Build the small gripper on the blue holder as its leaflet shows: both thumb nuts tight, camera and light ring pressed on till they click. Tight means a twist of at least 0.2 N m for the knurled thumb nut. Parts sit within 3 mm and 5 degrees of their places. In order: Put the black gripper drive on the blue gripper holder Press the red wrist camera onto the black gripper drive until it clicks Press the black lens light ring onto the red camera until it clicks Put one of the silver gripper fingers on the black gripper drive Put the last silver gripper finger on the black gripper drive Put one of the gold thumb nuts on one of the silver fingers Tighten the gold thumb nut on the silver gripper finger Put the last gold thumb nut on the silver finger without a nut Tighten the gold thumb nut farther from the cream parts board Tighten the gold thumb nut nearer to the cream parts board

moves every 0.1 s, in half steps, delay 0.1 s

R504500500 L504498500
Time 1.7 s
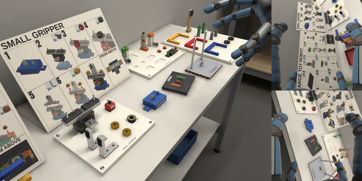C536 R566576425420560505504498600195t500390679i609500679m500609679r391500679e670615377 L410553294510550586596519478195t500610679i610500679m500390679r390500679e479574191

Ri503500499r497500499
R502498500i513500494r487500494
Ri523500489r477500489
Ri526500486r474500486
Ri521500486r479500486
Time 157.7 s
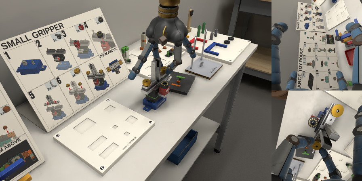C536 R520605432500600500439500580025t500478679i634500667m500522679r365500667e625537441 L410553294510550586596519478195t500610679i610500679m500390679r390500679e479574191

R502498502500408500500i505500496r497500498e494482503
R504498502500408500500r493500494
R504498500500408500500t500505500i512500490m500495500r489500491
R502498500500408502500e494488501
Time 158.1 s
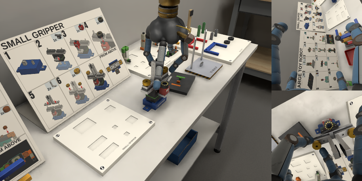C536 R520605432500600500402500519030t500475679i636500666m500525679r362500664e625533442 L409553294510550586596519478195t500610679i610500679m500390679r390500679e479574191

R502498500500422502500t500506500i508500493m500494500
R504498500500488500500t500502499m500497498r497500497
R504500500500560500500t500503498i498500501m500496497r502500502e496506498
R502500500500590500500t500505498i497500503m500493497r505500504
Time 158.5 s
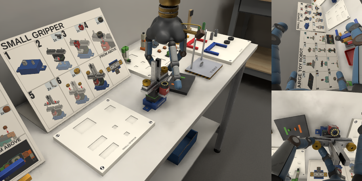C536 R520605432500600500400500491021t500479679i644500660m500520679r355500658e625532442 L410553294510550586596519478195t500610679i610500679m500390679r390500679e479574191

R502498502500594500500i497500503m499494498r506500505
R502498500500592500500i499500501r505500504e494514497
R504500500500592500500i498500501r506500504
R504498500500592500500e494514497
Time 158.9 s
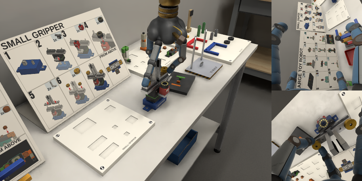C536 R520605432500600500419500559020t500480680i639500664m501520679r361500663e625534442 L410553294510550586596519478195t500610679i610500679m500390679r390500679e479574191

R502498500500592500500r505500504
R502500500500592500500i496500503m498494497r504500503e496516496
R504500500498592500500i494500504
R504498500500586500500
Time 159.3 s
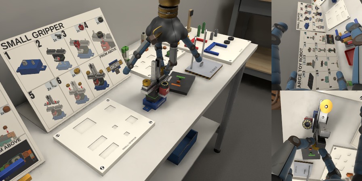C536 R520605432500600500479500598020t500480680i636500666m500520679r367500668e624538441 L410553294510550586596519478195t500610679i610500679m500390679r390500679e479574191

R502498500500552500500
hold
hold
R504498500500460500500t500503498m499496498e496486502
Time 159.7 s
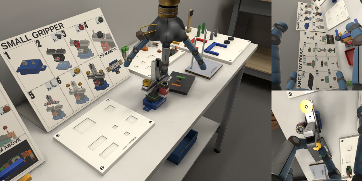C536 R520605432500600500511500599020t500480680i632500668m500520679r368500669e624541440 L410553294510550586596519478195t500610679i610500679m500390679r390500679e479574191

R504498500500420502500t500501499m500498499
R504498500500408502500t500499500m501500500e494482503
R502498502500408500500t500498500m501501500
R502500502500408500500t500498500m501502500e494480503
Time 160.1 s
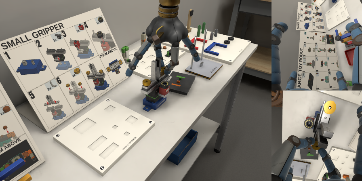C536 R520605432500600500455500589022t500479680i632500668m499521680r368500669e625538441 L410553294510550586596519478195t500610679i610500679m500390679r390500679e479574191

R504500500500408500500t500498500m501503500
R504498500500408502500t500495500i503500498m501505500r497500498
R502498500500408502500t500497499i508500494m501503499r492500494e496484502
R502498502500408500500t500506499i514500489m500494499r486500489
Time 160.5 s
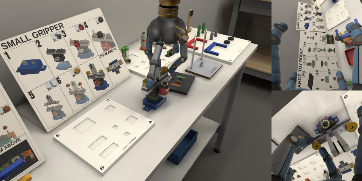C536 R520605432500600500407500537030t500475680i633500667m500525680r367500668e625535442 L409553294510550586596519478195t500610679i610500679m500390679r390500679e479574191

R502498500500408500500t500506498i510500493m500493498r490500492
R502498500500422500500t500502500i507500495m500498500r493500494e496490500
R504498500500488500500t500501500m500499500
R504498500500558500500t500504499i499500501m500496498r501500501
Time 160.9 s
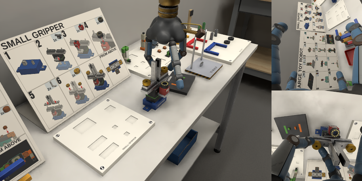C536 R520605432500600500402500479023t500478679i646500658m500521679r355500658e625531442 L410553294510550586596519478195t500610679i610500679m500390679r390500679e479574191

R504500500500588500500i496500504r506500505e494516497
R502500502500594500500i495500504r508500506
R502500500500594500500i495500504m499495498r508500506e494514497
R502500500500592500500i496500503m498496498r506500505
